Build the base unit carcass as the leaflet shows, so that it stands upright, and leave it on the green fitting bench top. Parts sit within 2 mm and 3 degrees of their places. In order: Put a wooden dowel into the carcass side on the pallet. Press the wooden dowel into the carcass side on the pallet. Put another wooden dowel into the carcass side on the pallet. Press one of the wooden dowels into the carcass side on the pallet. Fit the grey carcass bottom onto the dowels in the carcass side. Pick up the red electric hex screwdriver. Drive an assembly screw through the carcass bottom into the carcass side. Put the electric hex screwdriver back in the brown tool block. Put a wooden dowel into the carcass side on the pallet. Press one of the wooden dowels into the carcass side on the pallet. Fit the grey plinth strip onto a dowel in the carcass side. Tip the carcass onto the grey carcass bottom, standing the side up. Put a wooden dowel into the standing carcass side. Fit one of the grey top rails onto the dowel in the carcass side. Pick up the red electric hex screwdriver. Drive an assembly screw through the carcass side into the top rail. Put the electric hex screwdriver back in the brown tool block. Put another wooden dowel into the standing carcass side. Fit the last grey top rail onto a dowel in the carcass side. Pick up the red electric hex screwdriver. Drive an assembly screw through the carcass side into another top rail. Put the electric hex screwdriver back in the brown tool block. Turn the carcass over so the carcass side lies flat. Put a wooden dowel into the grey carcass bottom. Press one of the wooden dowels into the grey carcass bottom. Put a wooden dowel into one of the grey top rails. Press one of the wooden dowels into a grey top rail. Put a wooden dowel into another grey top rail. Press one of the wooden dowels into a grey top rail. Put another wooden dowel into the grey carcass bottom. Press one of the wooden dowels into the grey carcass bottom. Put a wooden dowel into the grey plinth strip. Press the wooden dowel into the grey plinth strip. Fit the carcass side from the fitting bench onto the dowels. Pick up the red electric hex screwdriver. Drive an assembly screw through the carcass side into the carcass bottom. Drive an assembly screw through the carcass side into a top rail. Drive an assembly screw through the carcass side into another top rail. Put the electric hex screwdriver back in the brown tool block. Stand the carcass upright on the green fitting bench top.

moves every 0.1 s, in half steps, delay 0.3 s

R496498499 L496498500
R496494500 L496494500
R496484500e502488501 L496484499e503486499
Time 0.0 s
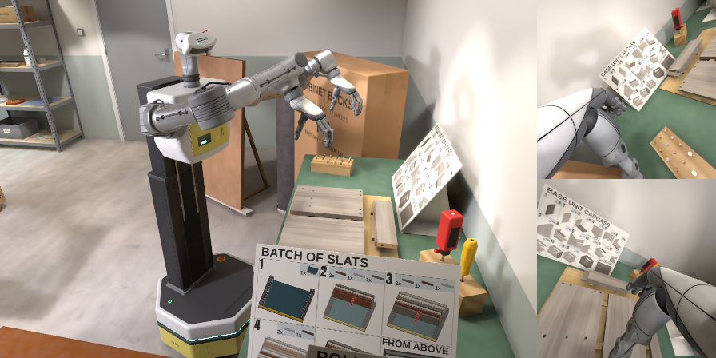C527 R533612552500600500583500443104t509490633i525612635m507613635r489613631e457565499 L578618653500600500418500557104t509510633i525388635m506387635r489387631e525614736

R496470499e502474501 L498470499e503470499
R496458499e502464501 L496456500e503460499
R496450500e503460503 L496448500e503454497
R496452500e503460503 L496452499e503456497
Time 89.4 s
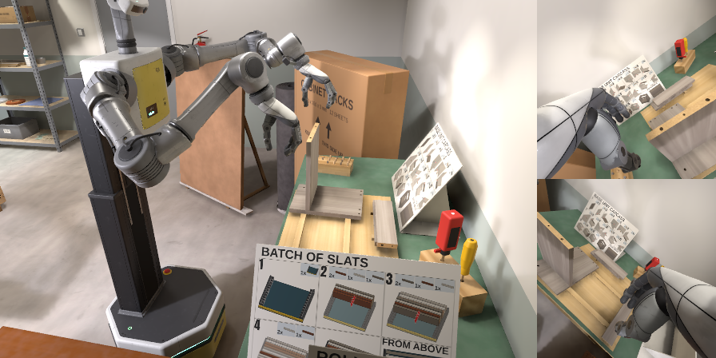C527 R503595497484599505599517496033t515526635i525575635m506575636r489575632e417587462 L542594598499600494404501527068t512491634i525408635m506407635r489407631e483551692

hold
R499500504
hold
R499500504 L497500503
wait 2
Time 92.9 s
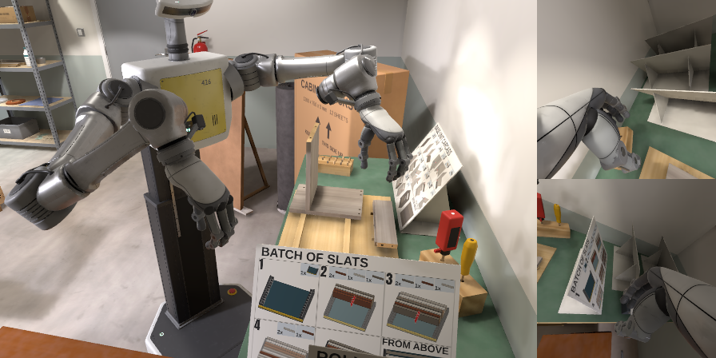C527 R469595396490599514576517438033t515526635i525575635m506575636r489575632e380587419 L561594454496600496439501580068t512491634i525408635m506407635r489407631e570552563

hold
hold
L519508505500488500500
L542518508502474501500
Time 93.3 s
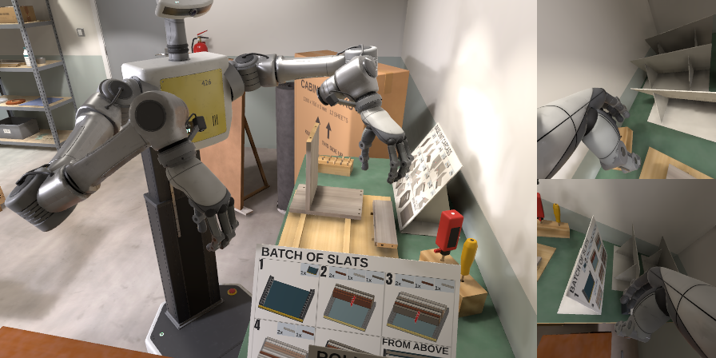C527 R469595396490599514576517438033t515526635i525575635m506575636r489575632e380587419 L561595454496600496439501580068t512491634i525408635m506407635r489407631e570552564

L560524510503464499500
L570526512503458499500
L573528511501456498500
L575530512501454498500
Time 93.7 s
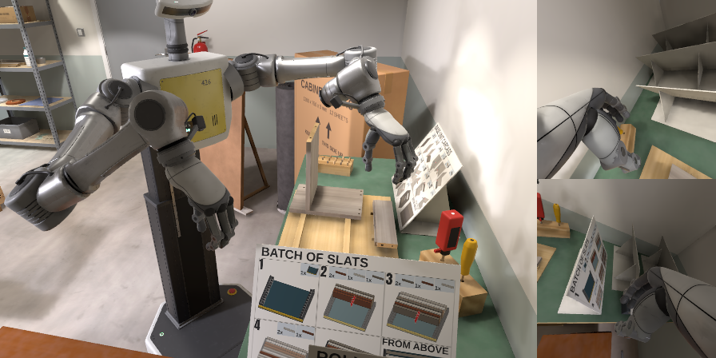C527 R469595396490599514576517438033t515526635i525575635m506575636r489575632e380587419 L567597454496600496429500571068t512491634i525408635m506407635r489407631e570553563

L577530513503454497500e492516471
L575530512503454497500e490514466
L577530513503454497500e488518463
L576530514503454497500e484520457
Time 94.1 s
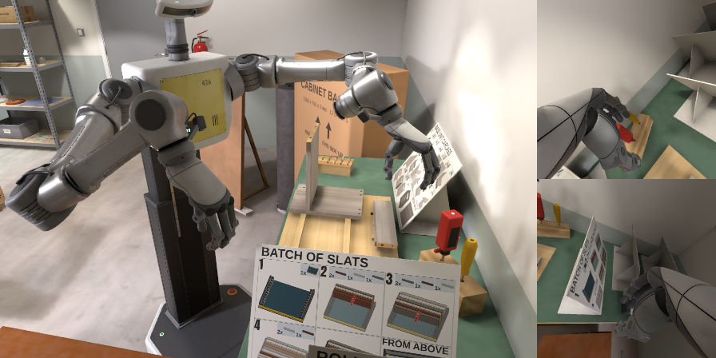C527 R469595396490599514576517438033t515526635i525575635m506575636r489575632e380587419 L584604457497600497410499543068t512491634i525408635m506407635r489407631e570557559

L577530513501454496500e484520453
L575530512501456498500
L565540510501460498500
L552550509501468496500
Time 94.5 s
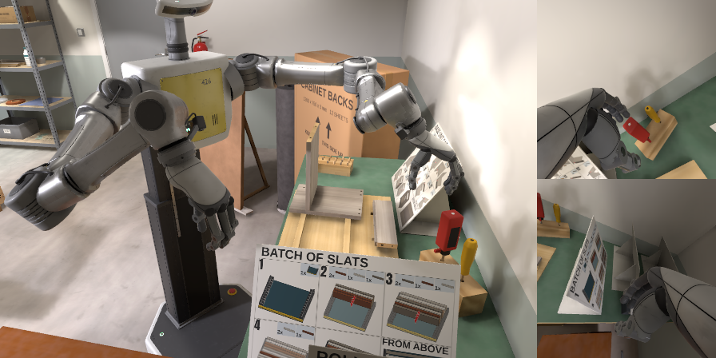C527 R469595396490599514576517438033t515526635i525575635m506575636r489575632e380587419 L601611459499600499400499509068t512491634i525408635m506407635r489407631e567560552

L529546507501482496500
L509536505
L499520504499498497500
hold
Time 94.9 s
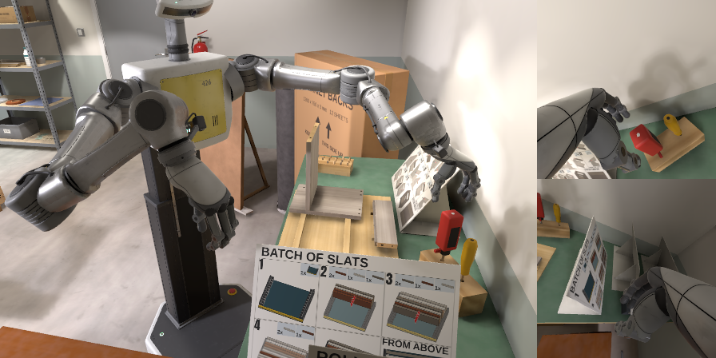C527 R469595396490599514576517438033t515526635i525575635m506575636r489575632e380587419 L614621461499600500402499482068t512491634i525408635m506407635r489407631e563566543

hold
hold
L501518503
L501538503500502500500
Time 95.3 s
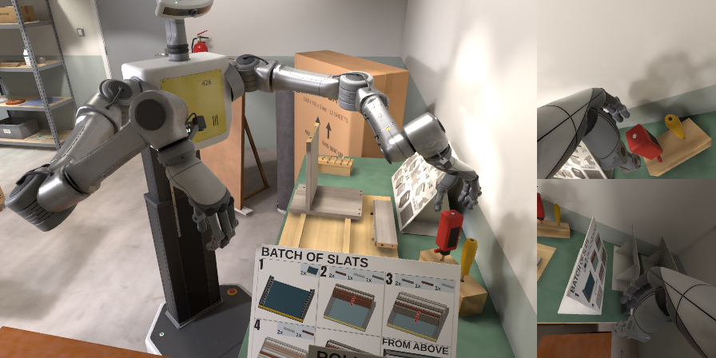C527 R469595396490599514576517438033t515526635i525575635m506575636r489575632e380587419 L615625461500600500402500481068t512491634i525408635m506407635r489407631e563568543

L501548503
L499550502e488526482
L499550504e488526482
L499546504e487528484
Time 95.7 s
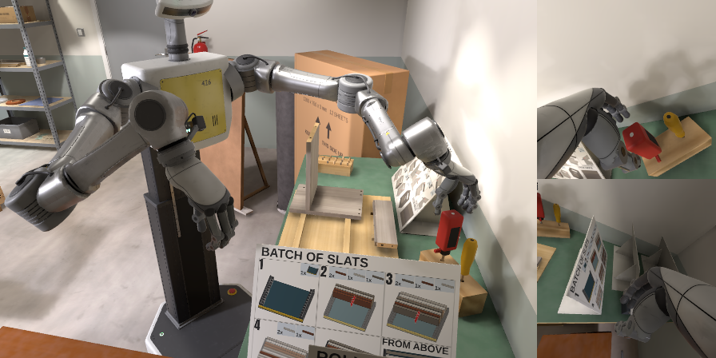C527 R469595396490599514576517438033t515526635i525575635m506575636r489575632e380587419 L615630461500600500402500481068t512491634i525408635m506407635r489407631e562572543

L499538504
L499526504
L497514503
hold
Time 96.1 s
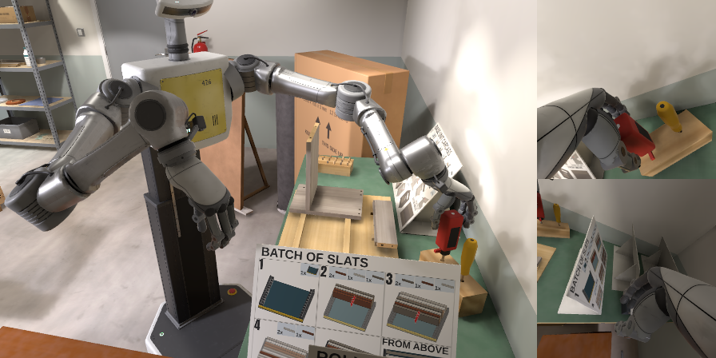C527 R469595396490599514576517438033t515526635i525575635m506575636r489575632e380587419 L615641461500600500402500481068t512491634i525408635m506407635r489407631e561577541

hold
hold
hold
hold
